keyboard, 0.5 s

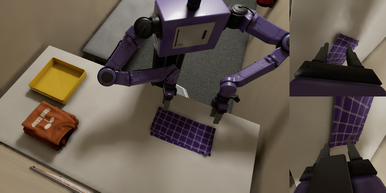R 145 1027 520, -8 88 -46, -1 -47 -88, 56. L 418 1021 436, -14 86 -50, -4 -51 -86, 56. Base. Camera 1093, 2 87 49, 100 -2 0

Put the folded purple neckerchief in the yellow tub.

R> d3 r9 s55 i7 q17 j1 L> a31 r7 w8 i7 q16 j4
